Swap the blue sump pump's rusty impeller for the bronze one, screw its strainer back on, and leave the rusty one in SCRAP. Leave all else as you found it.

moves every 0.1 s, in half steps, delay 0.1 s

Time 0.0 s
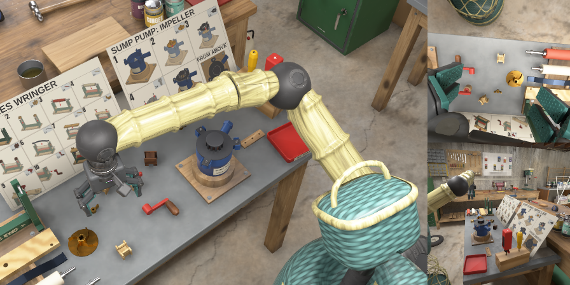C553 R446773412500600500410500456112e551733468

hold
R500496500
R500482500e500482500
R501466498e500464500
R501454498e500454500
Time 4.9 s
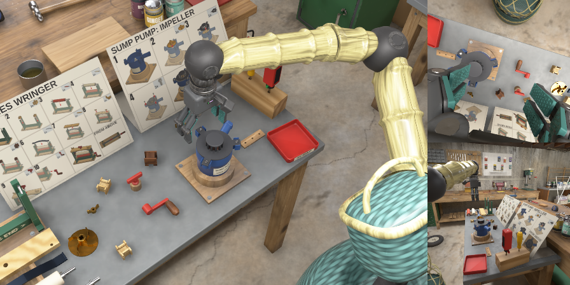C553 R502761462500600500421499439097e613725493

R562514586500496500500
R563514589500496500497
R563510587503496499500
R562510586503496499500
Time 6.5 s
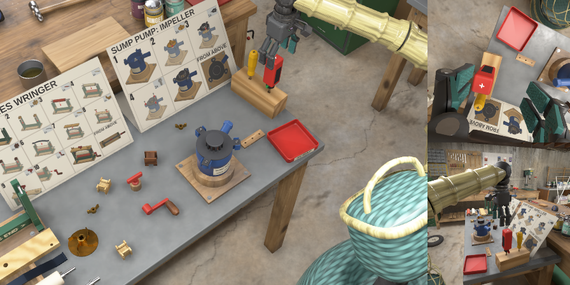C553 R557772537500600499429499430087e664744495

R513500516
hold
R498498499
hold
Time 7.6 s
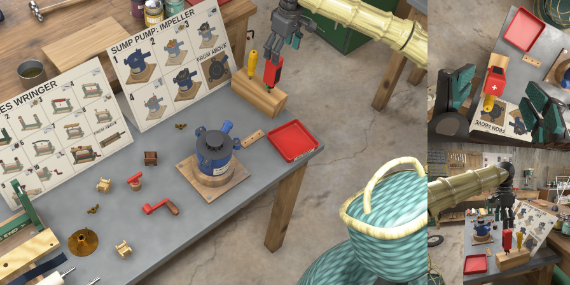C553 R559773540500600500429500429084e666744494

hold
R493528506500500500496
R488560514498498499486
R485586520
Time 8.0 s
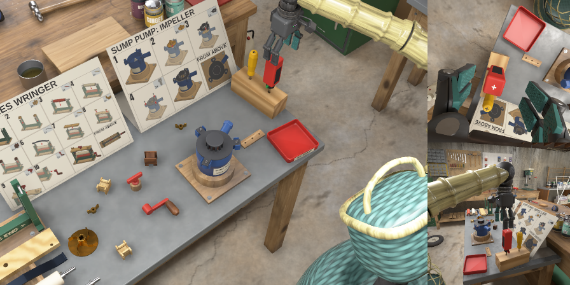C553 R559775541500600500429500429084e666745495

R485596520499498497486e492540510
R492592510e496544509
R497580503500500500488
R501560498
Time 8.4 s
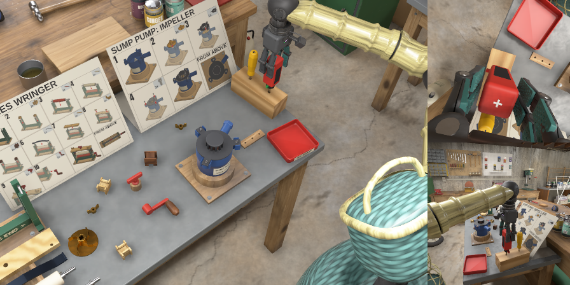C553 R556794544501600499430500428059e664753497

R501540498
R498518499
hold
hold
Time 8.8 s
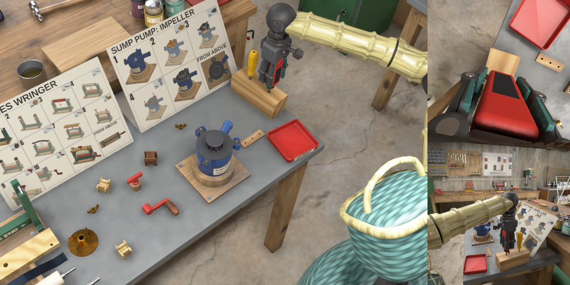C553 R556804545501600499430500428048e665757497

R499498497500500500460
R499500497500500500460
R501500498500500500460
R501500498500500500490
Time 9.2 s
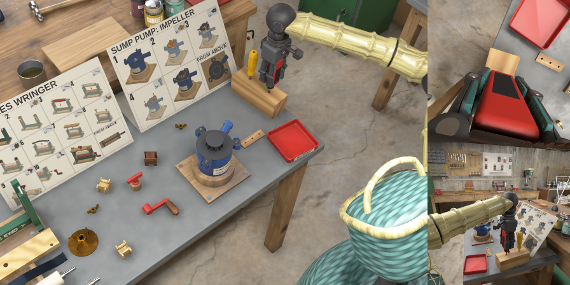C553 R556804544501600499430500428042e665757497

R500500500500500500490
R498500499500500500490
hold
hold
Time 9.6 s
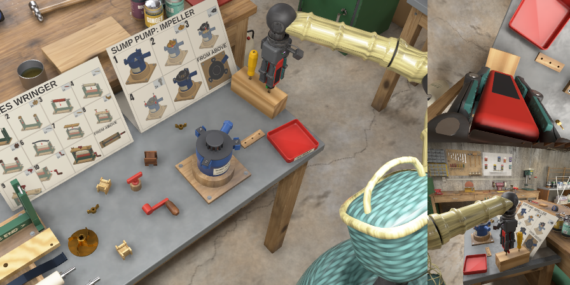C553 R556804544501600499430500428042e665757497

hold
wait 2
R500470500
R500438500
R498408499
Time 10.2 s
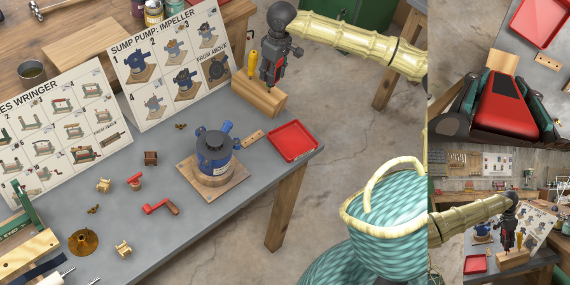C553 R556800545500600498430499428042e665756497

R495396496
R489404485e484466498
R482424471501498498500
R470444448501494498500
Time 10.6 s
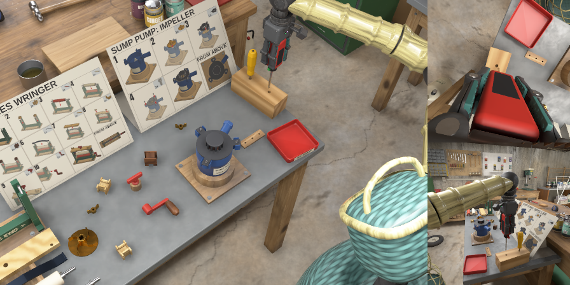C553 R555781542500600499430500428042e662748496

R455460427500492500500
R449468414500492500500
R448470411500492500500
R447472413500490500500e466484503
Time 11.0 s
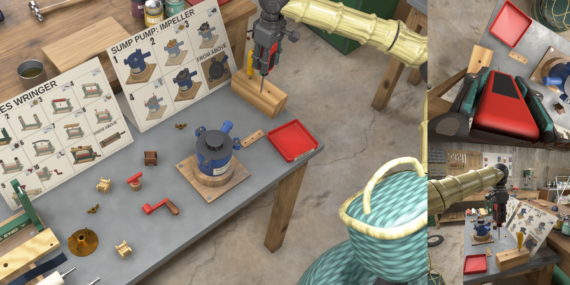C553 R545772527501600500435500424042e658743496

R447472413497490501500
R446472410497492501500
R446472410500492500500
R446472410500490500500e459450489
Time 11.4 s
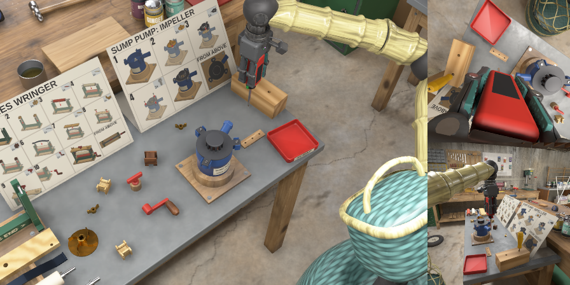C553 R534766508501600500440500420042e650738497

R447472413498492499500e460446488
R448472411499492502500e454460492
R446476410499490502500
R447482413498492499500
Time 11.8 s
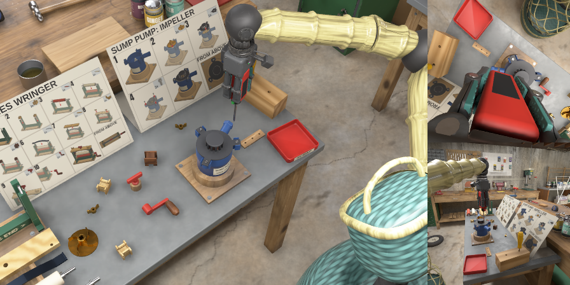C553 R522761489500600500445500416042e640728495

R446486410500492500500
R447494409499490502500
R448500411499490502500
R449510414500492500500
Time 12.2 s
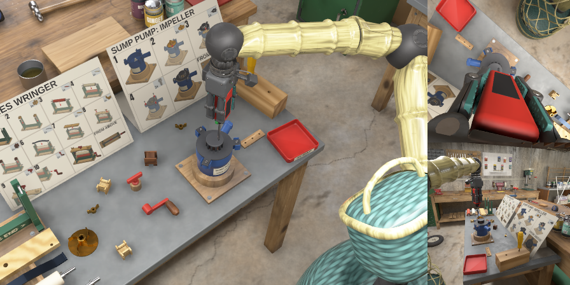C553 R510759469500600500451500413042e627723493

R448522416500492500500
R456546428499492502500
R468568446497490501500
R482582466497492501500e469540511
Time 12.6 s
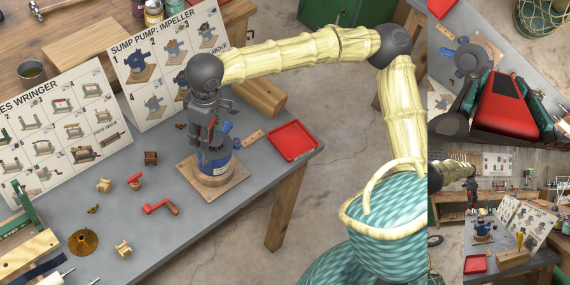C553 R500767453501600501457501410042e614721491

R488584478499492502500e477548514
R493566486500494500500e486536512
R495544491500496500500
R497520497
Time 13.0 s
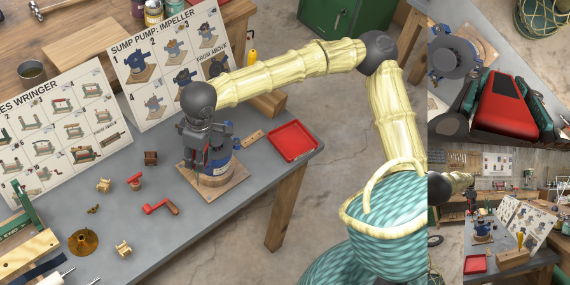C553 R497783448501600500462500408042e608729494

R499504497
hold
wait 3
R502498501
hold
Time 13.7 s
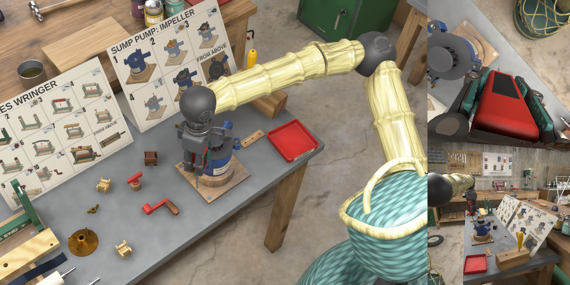C553 R497785448500600500462500407042e607731494

hold
hold
R502518501
R504538502
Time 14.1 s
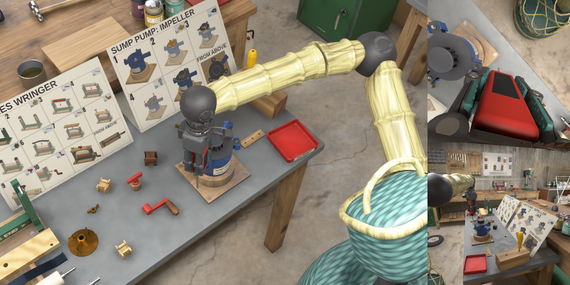C553 R497785448500600500462500407042e608731494

R507548505498498499500
R507542509
R505524513
R506508516
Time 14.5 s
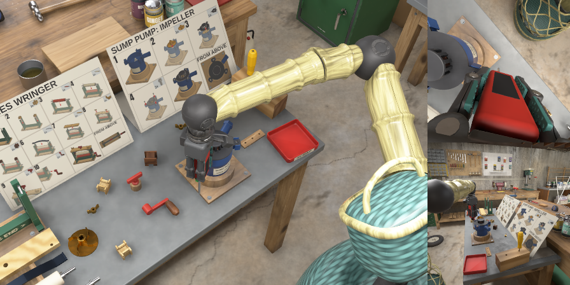C553 R499795450501600499463499407042e609736496

R508500516
R506498516
R504498510
R500496500
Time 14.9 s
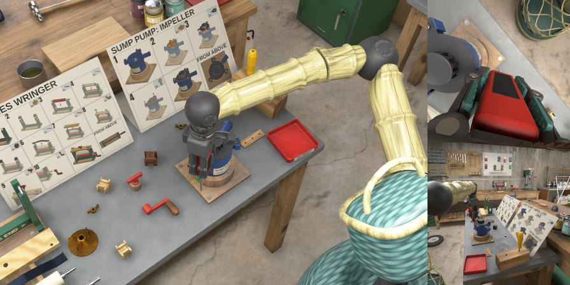C553 R500796453500600499463499407042e611737497

R494486484500502500500
R491472475500504500500
R494450482500514500500
R498430495500524500500
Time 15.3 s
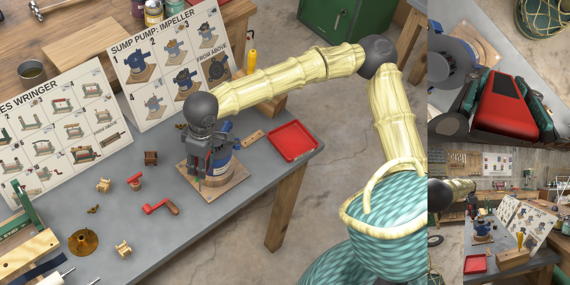C553 R499792450501600499460500408042e610735496

R500416504500530500500
R504412506500532500500
R504416510500532500500
R505426515500530500500e512466488
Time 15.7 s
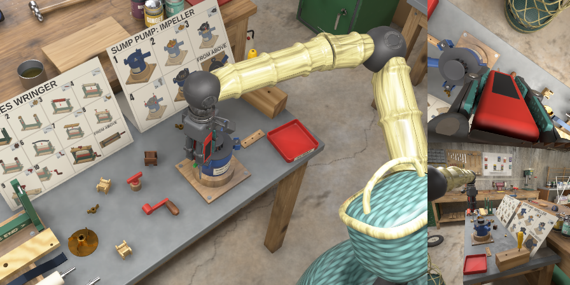C553 R499774451500600499441499420042e612725492

R507448529500520500500
R512470540500510500500
R514488540
R510498532500502500500
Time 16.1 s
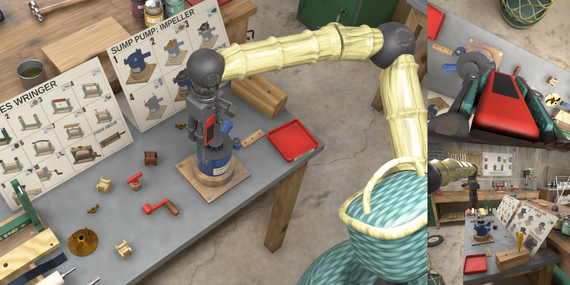C553 R501765458500600499431499428042e615720491

R506500518
hold
hold
hold
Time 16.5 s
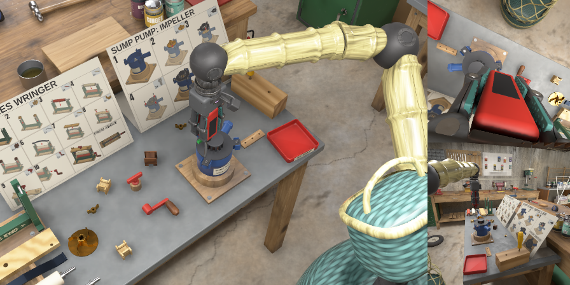C553 R503765461500600499430499428042e618721492

R501506498
R503518497
R503524497
R503520499
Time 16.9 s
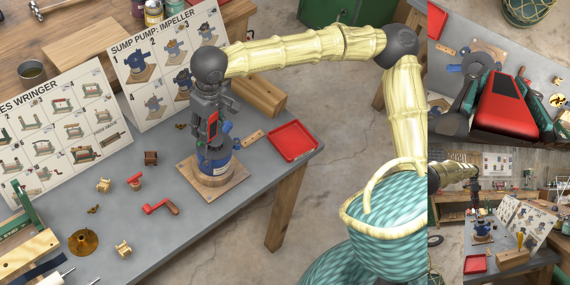C553 R503768461500600499430499428042e618722492

R501512498
R500516500
R500518500
hold
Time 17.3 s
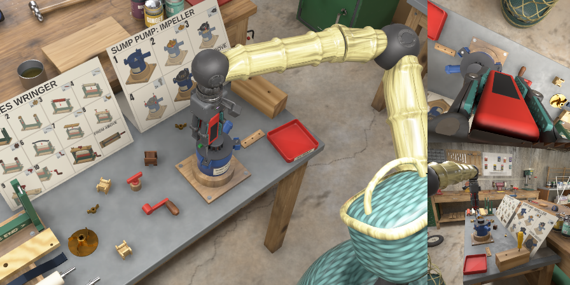C553 R503769461499600500430499428042e619722492

hold
hold
hold
R497520501
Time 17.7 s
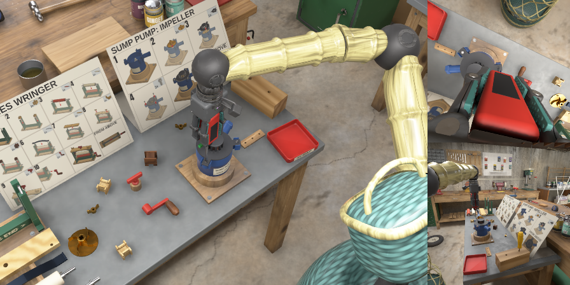C553 R503769461499600500430499428042e619723492

R497522501
hold
R499524502
hold
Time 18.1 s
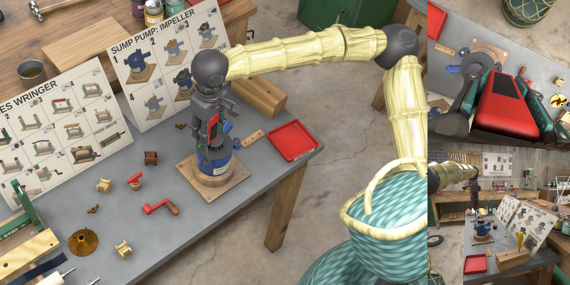C553 R503769461500600500430500428042e618722492

hold
hold
hold
R499524502
